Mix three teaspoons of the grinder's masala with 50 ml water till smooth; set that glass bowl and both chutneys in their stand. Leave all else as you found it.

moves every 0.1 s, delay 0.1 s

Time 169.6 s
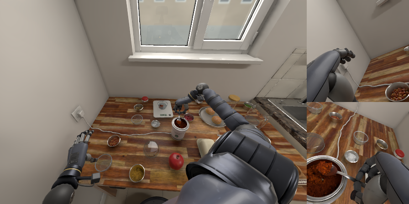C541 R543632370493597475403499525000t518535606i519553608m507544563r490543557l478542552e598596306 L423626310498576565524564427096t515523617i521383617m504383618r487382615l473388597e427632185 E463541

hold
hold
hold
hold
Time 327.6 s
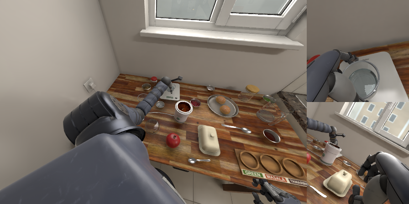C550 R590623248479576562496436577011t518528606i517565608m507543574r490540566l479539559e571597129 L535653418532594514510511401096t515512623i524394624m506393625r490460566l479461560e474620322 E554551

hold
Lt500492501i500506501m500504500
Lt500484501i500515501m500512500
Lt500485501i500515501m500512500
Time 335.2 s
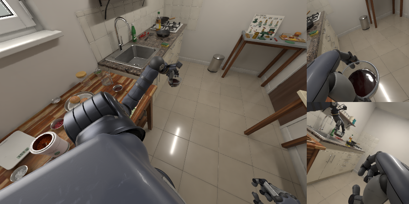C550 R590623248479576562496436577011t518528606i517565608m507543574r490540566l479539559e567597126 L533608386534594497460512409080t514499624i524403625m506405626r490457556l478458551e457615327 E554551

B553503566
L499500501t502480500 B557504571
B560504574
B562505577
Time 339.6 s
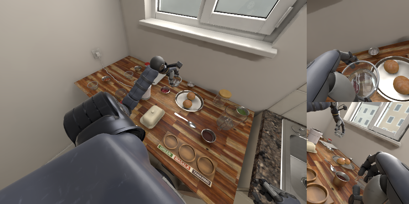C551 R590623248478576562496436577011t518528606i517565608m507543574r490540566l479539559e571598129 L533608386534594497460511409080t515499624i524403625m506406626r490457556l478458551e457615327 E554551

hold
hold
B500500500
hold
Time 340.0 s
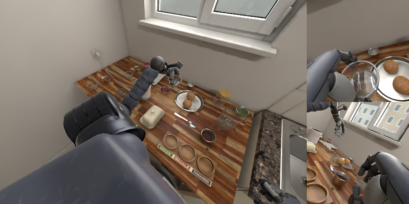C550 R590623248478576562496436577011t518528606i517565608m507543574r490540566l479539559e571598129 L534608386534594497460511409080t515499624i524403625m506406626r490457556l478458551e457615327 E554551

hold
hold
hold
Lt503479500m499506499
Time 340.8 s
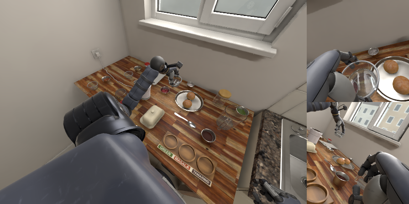C550 R590623248478576562496436577011t518528606i517565608m507543574r490540566l479539559e571598129 L534608386534594497460511409080t516499624i524403625m505406625r490457556l478458551e457615327 E554551

hold
hold
Lt501480500m501506500
L502501494500502500500
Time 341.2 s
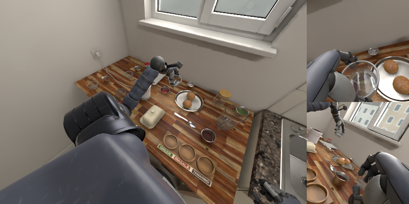C550 R590623248478576562496436577011t518528606i517565608m507543574r490540566l479539559e571598129 L534608386534594497460511409080t516499624i524403625m505406625r490457556l478458551e457615327 E554551

L506505485500505500500
L511510473500509500500
L515514462500512500500
L517516454500515500500
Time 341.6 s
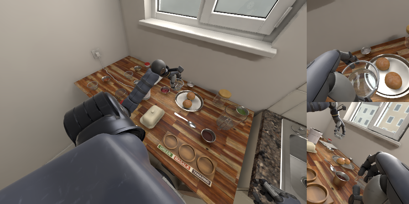C551 R590623248478576562496436577011t518528606i517565608m507543574r490540566l479539559e571598129 L537611377533594494451511414080t516499624i524403625m506406625r490457556l478458551e456617324 E554551

L516516451500515500500t500480500
L513517451500515500500
L511516451499515499500
L509516450499515499500
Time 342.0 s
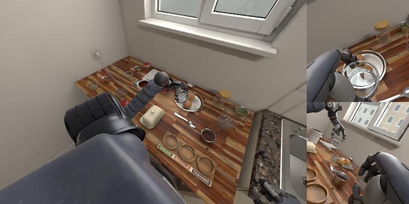C550 R590623248478576562496436577011t518528606i517565608m507543574r490540566l479539559e571598129 L543619356531594487433512427080t515499624i524403625m506406625r490457556l478458551e453621316 E554551

L508516450500514500500
L507516449500514500500
L506515449500514500500
L504515449499514500500
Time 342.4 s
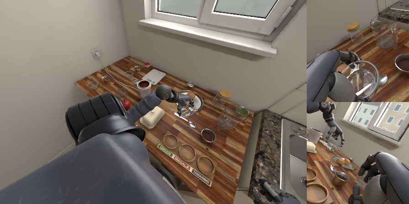C550 R590623248478576562496436577011t518528606i517565608m507543574r490540566l479539559e571598129 L547626334528594480419512443080t515499624i524403625m506406625r490457556l478458551e449624308 E554551

L503515449499514500500
L502515449499514500500
L501515449500514500500e493503480
L500515449500514500500e493503480
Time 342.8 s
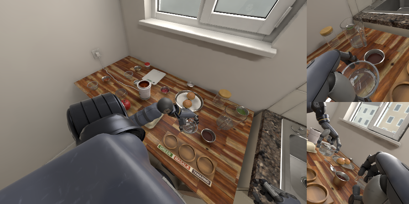C550 R590623248478576562496436577011t518528606i517565608m507543574r490540566l479539559e571598129 L548633311523594474409511461080t515499624i524403625m506406625r490457556l478458551e445626301 E554551

L500515449500514500500e493502483
L499513455500512500500e493501487
L499510465499509500500e495501490
L499507478499506500500e497501494
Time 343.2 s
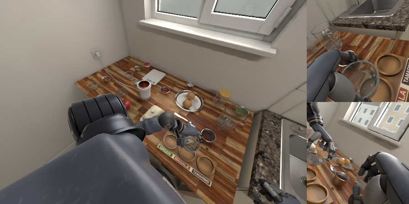C550 R590623248478576562496436577011t518528606i517565608m507543574r490540566l479539559e571598129 L547639291517594471403511478080t515499624i524403625m506406625r490457556l478458551e442627293 E554551

hold
hold
hold
hold
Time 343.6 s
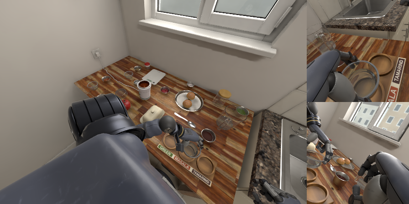C550 R590623248478576562496436577011t518528606i517565608m507543574r490540566l479539559e571598129 L547640287516594470402511482080t515499624i524403625m506406625r490457556l478458551e441627291 E554551

L499499500t503480500
hold
hold
hold
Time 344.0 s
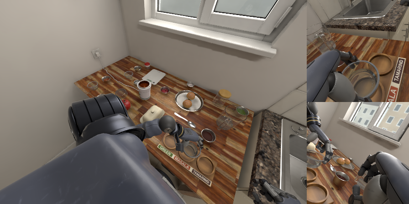C550 R590623248478576562496436577011t518528606i517565608m507543574r490540566l479539559e571598129 L547640287516594470402511482080t516499624i524403625m506406625r490457556l478458551e441627292 E554551

hold
hold
hold
hold
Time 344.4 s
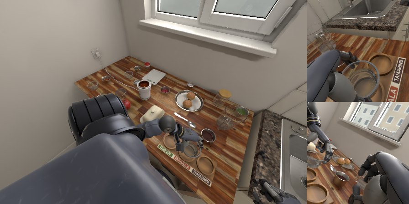C550 R590623248478576562496436577011t518528606i517565608m507543574r490540566l479539559e571598129 L547640287516594470402511482080t516499624i524403625m506406625r490457556l478458551e441627292 E554551

Lt500480500
hold
hold
hold
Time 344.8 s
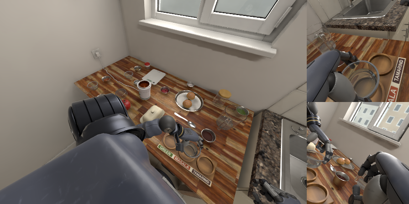C550 R590623248478576562496436577011t518528606i517565608m507543574r490540566l479539559e571598129 L547640287516594470402511482080t515499624i524403625m506406625r490457556l478458551e441627292 E554551

hold
hold
hold
hold
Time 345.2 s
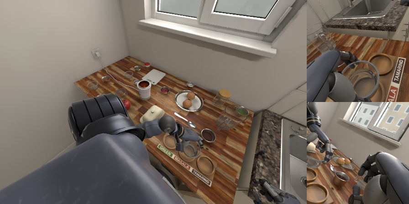C550 R590623248478576562496436577011t518528606i517565608m507543574r490540566l479539559e571598129 L547640287516594470402511482080t515499624i524403625m506406625r490457556l478458551e441627292 E554551

hold
hold
hold
hold
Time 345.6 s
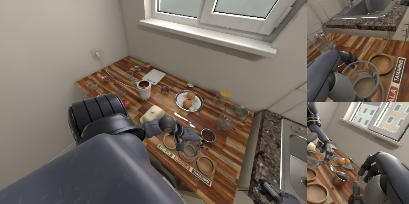C550 R590623248478576562496436577011t518528606i517565608m507543574r490540566l479539559e571598129 L547640287516594470402511482080t515499624i524403625m506406625r490457556l478458551e441627292 E554551

hold
Lt502480501
hold
hold
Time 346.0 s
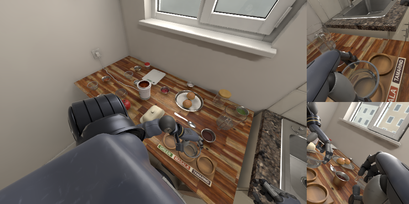C550 R590623248478576562496436577011t518528606i517565608m507543574r490540566l479539559e571598129 L547640287516594470402511482080t515499624i524403625m506406625r490457556l478458551e441627292 E554551

hold
hold
hold
hold
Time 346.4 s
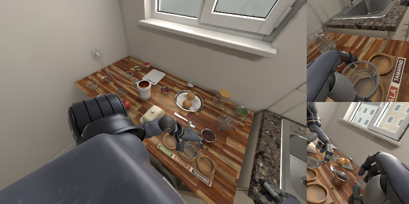C550 R590623248478576562496436577011t518528606i517565608m507543574r490540566l479539559e571598129 L547640287516594470402511482080t515499624i524403625m506406625r490457556l478458551e441627292 E554551

hold
hold
hold
hold
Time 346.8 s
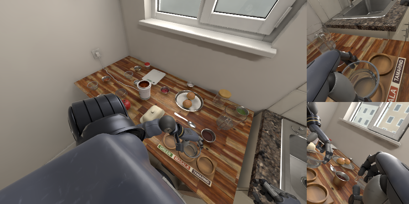C550 R590623248478576562496436577011t518528606i517565608m507543574r490540566l479539559e571598129 L547640287516594470402511482080t515499624i524403625m506406625r490457556l478458551e441627292 E554551

hold
hold
hold
hold
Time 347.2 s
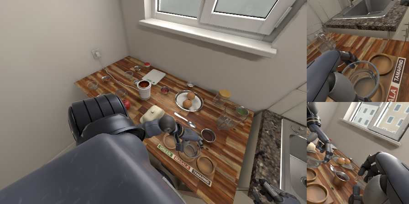C550 R590623248478576562496436577011t518528606i517565608m507543574r490540566l479539559e571598129 L547640287516594470402511482080t515499624i524403625m506406625r490457556l478458551e441627292 E554551

hold
hold
hold
hold
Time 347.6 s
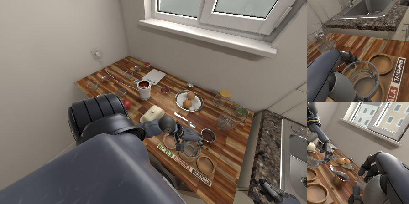C550 R590623248478576562496436577011t518528606i517565608m507543574r490540566l479539559e571598129 L547640287516594470402511482080t515499624i524403625m506406625r490457556l478458551e441627292 E554551

hold
hold
hold
hold
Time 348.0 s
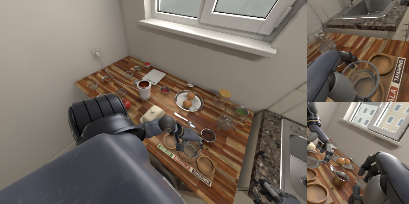C550 R590623248478576562496436577011t518528606i517565608m507543574r490540566l479539559e571598129 L547640287516594470402511482080t515499624i524403625m506406625r490457556l478458551e441627292 E554551

hold
hold
hold
hold
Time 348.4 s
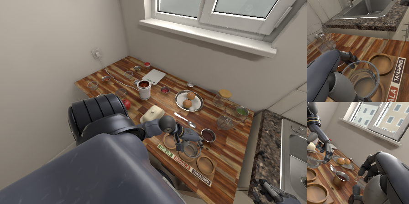C550 R590623248478576562496436577011t518528606i517565608m507543574r490540566l479539559e571598129 L547640287516594470402511482080t515499624i524403625m506406625r490457556l478458551e441627292 E554551

hold
hold
hold
hold
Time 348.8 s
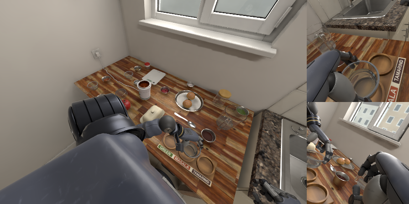C550 R590623248478576562496436577011t518528606i517565608m507543574r490540566l479539559e571598129 L547640287516594470402511482080t515499624i524403625m506406625r490457556l478458551e441627292 E554551

hold
hold
hold
hold
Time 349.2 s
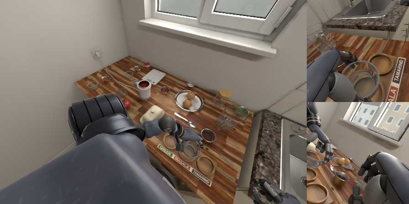C550 R590623248478576562496436577011t518528606i517565608m507543574r490540566l479539559e571598129 L547640287516594470402511482080t515499624i524403625m506406625r490457556l478458551e441627292 E554551

Lt503480500
hold
hold
hold
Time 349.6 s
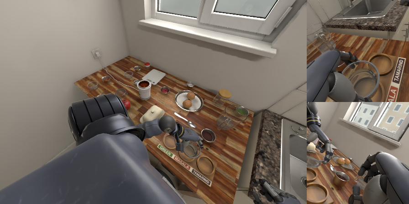C550 R590623248478576562496436577011t518528606i517565608m507543574r490540566l479539559e571598129 L547640287516594470402511482080t516499624i524403625m506406625r490457556l478458551e441627292 E554551

hold
hold
hold
hold
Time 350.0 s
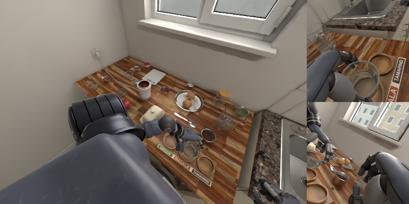C550 R590623248478576562496436577011t518528606i517565608m507543574r490540566l479539559e571598129 L547640287516594470402511482080t516499624i524403625m506406625r490457556l478458551e441627292 E554551

hold
Lt500480500
hold
hold
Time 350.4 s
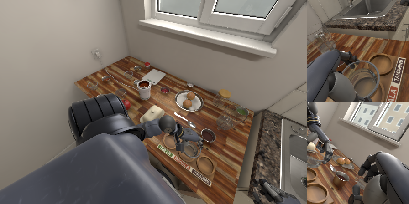C550 R590623248478576562496436577011t518528606i517565608m507543574r490540566l479539559e571598129 L547640287516594470402511482080t516499624i524403625m506406625r490457556l478458551e441627292 E554551

hold
hold
hold
hold
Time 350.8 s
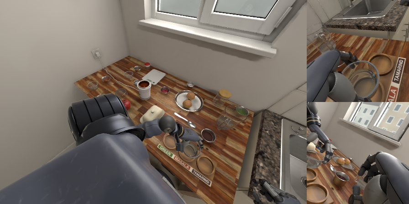C550 R590623248478576562496436577011t518528606i517565608m507543574r490540566l479539559e571598129 L547640287516594470402511482080t515499624i524403625m506406625r490457556l478458551e441627292 E554551

hold
hold
hold
hold
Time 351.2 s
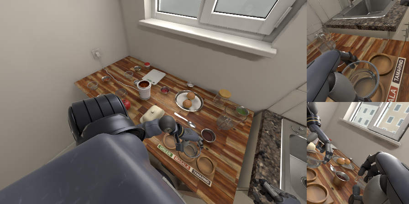C550 R590623248478576562496436577011t518528606i517565608m507543574r490540566l479539559e571598129 L547640287516594470402511482080t515499624i524403625m506406625r490457556l478458551e441627292 E554551

hold
hold
hold
hold
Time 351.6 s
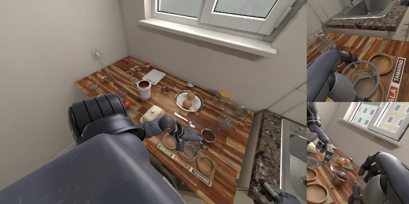C550 R590623248478576562496436577011t518528606i517565608m507543574r490540566l479539559e571598129 L547640287516594470402511482080t515499624i524403625m506406625r490457556l478458551e441627292 E554551

hold
hold
hold
hold
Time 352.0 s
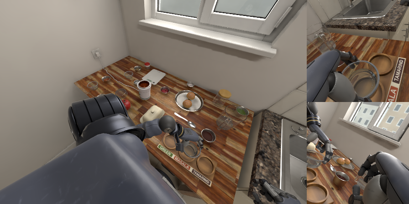C550 R590623248478576562496436577011t518528606i517565608m507543574r490540566l479539559e571598129 L547640287516594470402511482080t515499624i524403625m506406625r490457556l478458551e441627292 E554551

L499506500
L499513500
L499518500
L499519500
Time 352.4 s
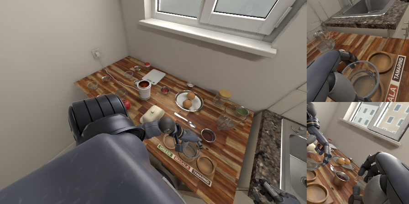C550 R590623248478576562496436577011t518528606i517565608m507543574r490540566l479539559e571598129 L547644287516594470402511482080t515499624i524403625m506406625r490457556l478458551e440627291 E554551

L500520500
L500519500
L500514500
L500509500
